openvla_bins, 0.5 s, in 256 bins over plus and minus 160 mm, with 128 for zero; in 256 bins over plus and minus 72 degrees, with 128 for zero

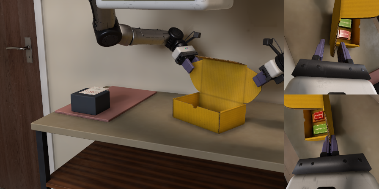R 410 -48 1173, -49 48 73, 77 -16 62, 2. L 218 -112 1402, 47 78 -40, -79 17 -60, 39. Base. Camera 451, 0 -96 -27

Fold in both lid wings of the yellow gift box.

128 128 128 128 128 128 1 128 128 128 128 128 128 0 128 128 128
